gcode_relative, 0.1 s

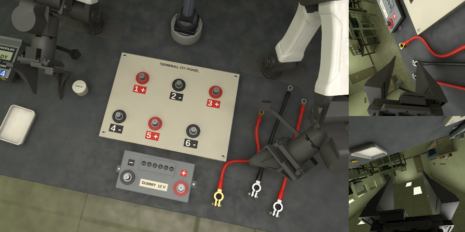R 353 -298 943, 91 7 -41, -3 99 10, 75. L 376 283 928, 58 -44 -69, -47 51 -72, 54. Camera 548 102 1726, -27 -7 -96, -26 96 1

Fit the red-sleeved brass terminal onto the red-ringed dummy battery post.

T2 G91 G1 X8.9 Y-6.3 Z-2.9 A4.2 B-1.2 C-3.4 S54.0
